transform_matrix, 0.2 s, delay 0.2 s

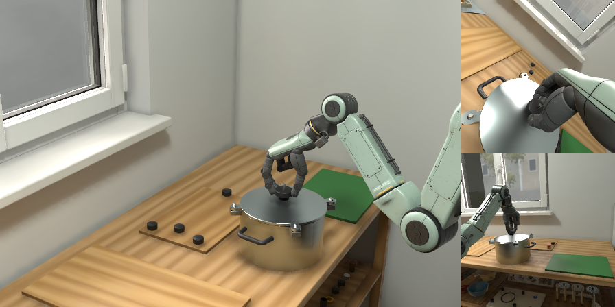R 555 69 963, 0 0 -100, 92 39 0, 35, tips 19 26 149, 30 81 150, 7 81 150, -13 52 67. Base. Camera -448 1210 1662, 67 -64 -37, -68 -73 2
matrix: -0.387 0.922 -0.002 0.555 0.922 0.387 -0.001 0.069 0.000 -0.002 -1.000 0.963; gripper: 0.035; thumb: 0.019 0.026 0.149; index: 0.030 0.081 0.150; middle: 0.007 0.081 0.150; ring: -0.013 0.052 0.067
base: 0.000 0.000 0.000

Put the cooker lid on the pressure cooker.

matrix: -0.387 0.922 0.000 0.555 0.922 0.387 -0.001 0.068 -0.001 -0.001 -1.000 0.959; gripper: 0.020; thumb: 0.019 0.043 0.145; index: 0.029 0.073 0.148; middle: 0.007 0.070 0.146
